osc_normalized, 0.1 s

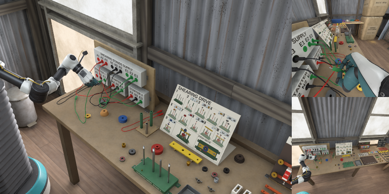R 360 -669 200, 42 -44 -79, -68 -73 4, 2, tips 18 35 106, 19 58 107, 6 45 63, -10 43 56, -22 42 50. Base. Camera -1045 -1499 1271, 76 28 -59, 34 -94 0

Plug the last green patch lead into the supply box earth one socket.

[0.020, -0.080, 0.037, -0.005, 0.031, 0.004, 1.00, 0.000, 0.006, -0.003, 0.002, -0.006, -0.003, 0.000, 0.000, 0.000, 0.000, 0.000, 0.000, 0.000, 0.000, 0.000, 0.000, 0.000, 0.000]
